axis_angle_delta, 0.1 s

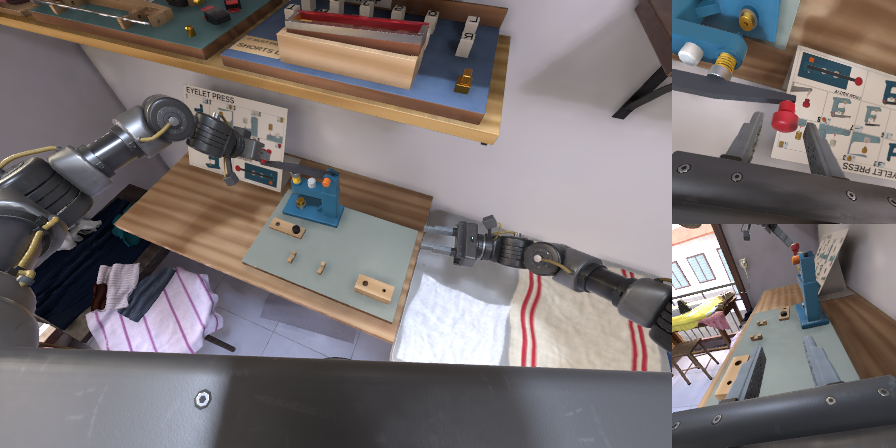R 495 -233 968, 26 95 -17, 96 -27 0, 45. L 691 246 1071, 60 -16 -78, 27 96 0, 48. Base. Head 2 57. Camera 121 2 1600, 54 2 -84, 3 -100 0

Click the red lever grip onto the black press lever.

right position: 0.0 0.0 0.0
left position: -4.3 0.2 1.1; rotation: -0.07 0.98 0.17 0.1
base: 0.0 0.0 0.0
head: 0.1 -0.1
